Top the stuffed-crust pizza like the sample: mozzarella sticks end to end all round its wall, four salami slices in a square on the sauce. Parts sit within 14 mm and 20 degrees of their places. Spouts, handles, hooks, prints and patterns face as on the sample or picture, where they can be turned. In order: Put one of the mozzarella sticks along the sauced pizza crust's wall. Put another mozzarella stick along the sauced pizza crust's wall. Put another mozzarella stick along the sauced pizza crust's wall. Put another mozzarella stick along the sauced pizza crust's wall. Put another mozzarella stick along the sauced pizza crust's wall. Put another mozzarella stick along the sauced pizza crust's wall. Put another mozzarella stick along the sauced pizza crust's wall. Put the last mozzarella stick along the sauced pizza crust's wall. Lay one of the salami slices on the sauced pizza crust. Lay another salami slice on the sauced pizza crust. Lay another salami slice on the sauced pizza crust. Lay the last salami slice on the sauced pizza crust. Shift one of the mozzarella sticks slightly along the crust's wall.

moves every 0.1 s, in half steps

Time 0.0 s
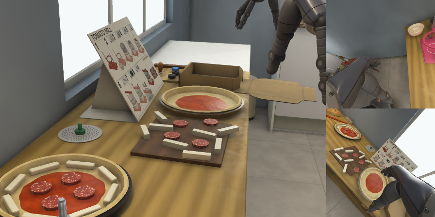C520 R574545556496600495400496493096t515488623i521606624m504606625r487607622l472604602e658544582 L544534371494600503465495593096t515512623i521394624m504394625r487393622l472396602e584520446

R503498499 L503500499
B503503500
B511511500
R499500497 B522522500
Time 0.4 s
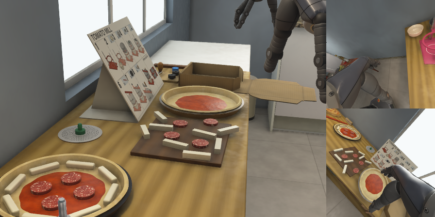C520 R573545555496600495400495493096t515488623i521606624m504606625r487607622l472604602e656544581 L543533371493600502464496593096t515512623i521394624m504394625r487393622l472396602e581520445

B532531500
B539538500
B541540499
B540539499
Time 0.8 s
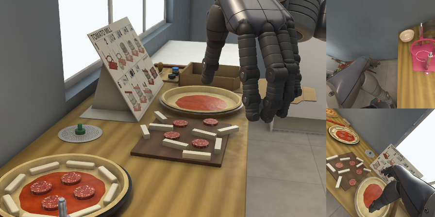C520 R548545544497600495400496493096t515488623i521606624m504606625r487607622l472604602e635544572 L517535359494600503465495593096t515512623i521394624m504394625r487393622l472396602e561520436

B535535500
B528527500
B518517500
B507507500
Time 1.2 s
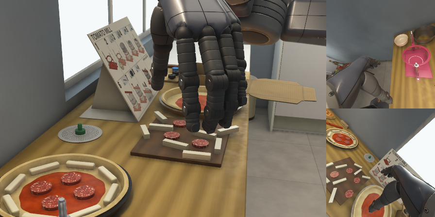C520 R534545537497600496400496493096t515488623i521606624m504606625r487607622l472604602e620544565 L504535353494600503465495593096t515512623i521394624m504394625r487393622l472396602e545520429

hold
hold
hold
hold
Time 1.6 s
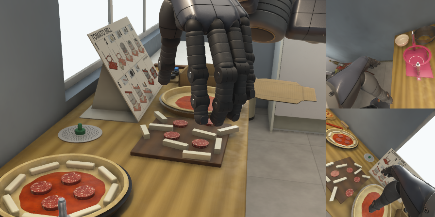C520 R537545539496600495400496494096t515488623i521606624m504606625r487607622l472604602e620544564 L506534354493600502465495593096t515512623i521394624m504394625r487393622l472396602e545520429

hold
hold
hold
hold
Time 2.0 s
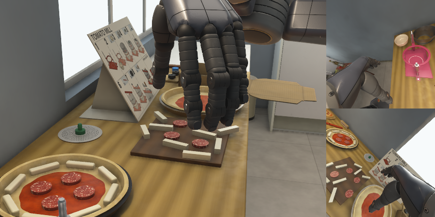C520 R536545538496600495400496494096t515488623i521606624m504606625r487607622l472604602e620544564 L505535353494600503465495593096t515512623i521394624m504394625r487393622l472396602e545520428

hold
hold
Ri499500500m500493500r500499500
Ri497500500m500467494r500480501l501492504
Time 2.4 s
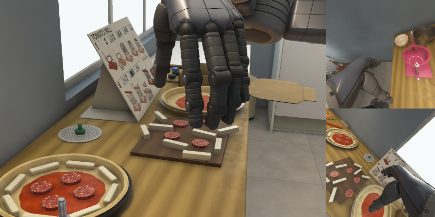C520 R536545538496600495400496494096t515488623i521606624m504602625r487605622l472604602e620544564 L505534354494600503465495593096t515512623i521394624m504394625r487393622l472396602e545520429

Ri495500500m501445473r501448487l503463506
Ri495500500m502449457r502437457l507439486
Rm502472461r502458447l506447460
Rm501491478r502486461l505473456
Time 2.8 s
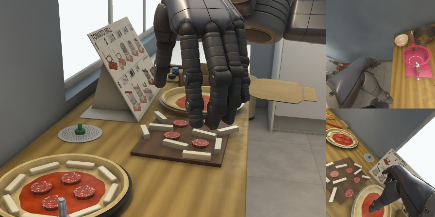C520 R536545538496600495400496494072t515488623i515605624m506544582r489540576l479539579e620544564 L505534354494600503465495593096t515512623i521394624m504394625r487393622l472396602e545520429

Rm500497492r501499487l501496474
Rm500500494r500500498l500500491
Rr500500498
Rr500501497l500500498
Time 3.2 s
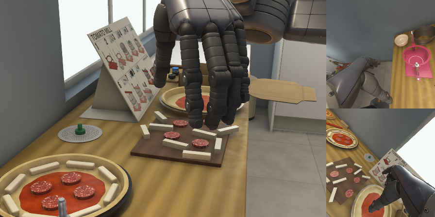C520 R536545538496600495400496494072t515488623i515605624m506544574r490540568l479538563e620544564 L505534354494600503465495593096t515512623i521394624m504394625r487393622l472396602e545520429

Rr500500498l500500498
Rr500500498
Rr500500499l500500498
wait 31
R495514482503496504500t500502500i500496501 L511514501495512506500
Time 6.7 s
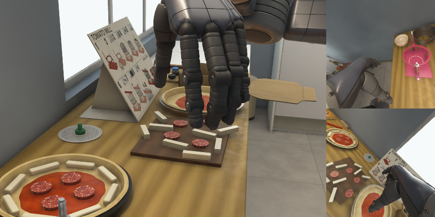C520 R536545538496600496400496493072t515488623i515605624m506544574r490540566l478539560e620544564 L505535353493600502466496594096t515512623i521394624m504394625r487393622l472396602e545520429

R489530463505490507500t500510502i500484502 L521528503490524511500
R483544447510482511500t500513501i500483501 L524528505489528513500
R481552438515478516500t500515500i500487500 L522524504487530514500
R480552435516476517500t500511500i500489500 L521524501485530513500
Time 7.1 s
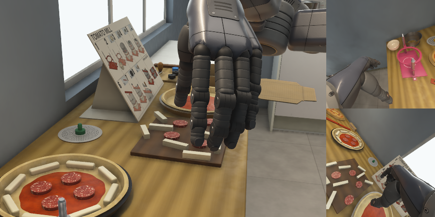C520 R531556526487599503403488479047t515503624i515587625m506544574r490540566l478539560e619552561 L510541354483598496487502599096t515512623i521394624m504394625r487393622l472396602e550528440

R481548438517474515500t500512500i500487500e497532483 L520522501486530511500
R481548442516472512500t500514500i500487500e496526485 L519520502487530509500
R482546445516472512500t500512500i500488500e494526484 L520520505487530509500
R482546445516472512500t500510500i500495500e493524483 L520520505485530508500
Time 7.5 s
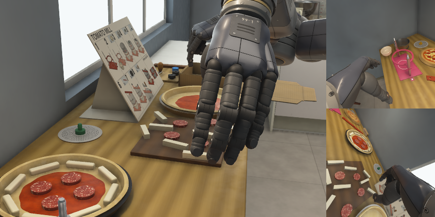C520 R526566514476596512411483457025t515518624i515572625m506544574r490540566l478539560e618558557 L513546355474596491510512599096t515512623i521394624m504394625r487393622l472396602e557535448

R484544446517472510500t500508500i500495500 L518518504486530506500
R487538454514476507500t500501499i500495499r500500499l500501499 L517516502487526505500
R488532461512480503500t500501500i500498500r499500500 L515510496489520504500e508558488
R488530465512482503500t500501500i500499500r499500500 L514508498489518504500e499628437
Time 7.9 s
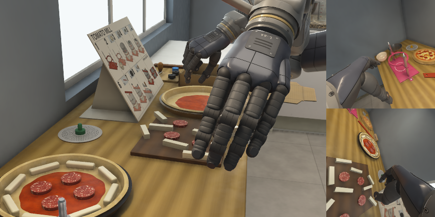C520 R522574505469594517421485441020t515522624i515568625m506544574r490540566l478539559e616561554 L516548355469594486527523594096t515512623i521394624m504394625r487393622l472396602e561544450

R485538457512478503500t500500501i500501500r500500501l501500500 L515514501488522503500e508672391
R481548447514474502500t500501500i500498500r501500500 L516520503487530500500e523666365
R479554437517470502500t500506499i500494499m500500499r501500499l501500499 L520522505487534498500e539632363
R478560436516470499500t500503500i500499500m500500501r500501500l500499500 L522524506487532498500e551600376
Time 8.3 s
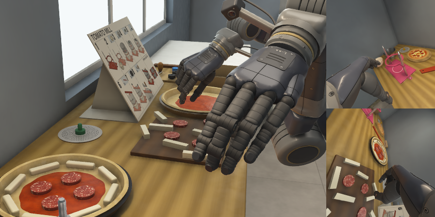C520 R517585493464591521435492424015t515525624i516566625m506544573r490540565l479539559e610562550 L519552356465592483547533582096t515512623i521394624m504394625r487393622l472396602e566577424

R479564439512472497500t500501500i500502500m500500501r500500501l500500501 L523522507487532498500e559578391
R479568441511476496500m500500501r500500501l500500501 L525524508487532498500e564562400
R483558452508482497500i499502500 L528526507488530497500e571550412
R488544465504488500500 L529526509489528495500e573538431
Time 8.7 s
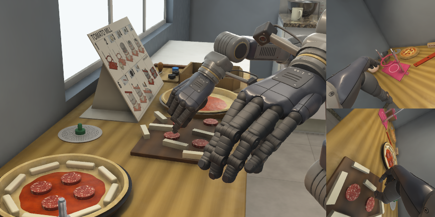C520 R513598482464590522447499415016t515525624i516569625m506544574r490540566l479539560e603563543 L524557357463591482563539568096t515512623i521394624m504394625r487393622l472396602e580592402

R493524481502494501500 L522518510495518497500e550522460
R501508494 Le519508487
L504498502500502500500
hold
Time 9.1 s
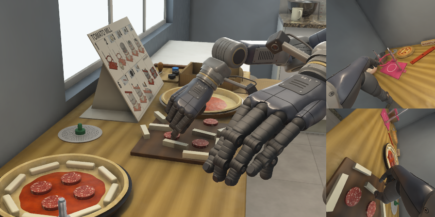C520 R512601480463590522449500414017t515525624i515569625m506544574r490540566l479539560e602563541 L526559359463591482569539561096t515512623i521394624m504394625r487393622l472396602e587595397

hold
hold
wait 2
R504496502
hold
